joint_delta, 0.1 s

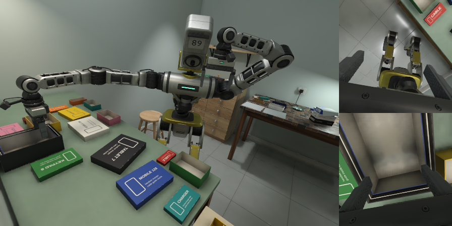R joints 98 65 -103 39 97 -89 6, 442 -627 94, 0 1 -100, -54 -84 -1, 90. L joints 151 37 -99 113 -35 98 -104, 255 113 354, 0 0 -100, 0 -100 0, 110. Torso joints 337. Base. Camera 1002 -29 526, -91 -6 -41, -12 99 11

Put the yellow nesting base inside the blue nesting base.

R532510507500479468551500 L500499500499500500500500 B500500500
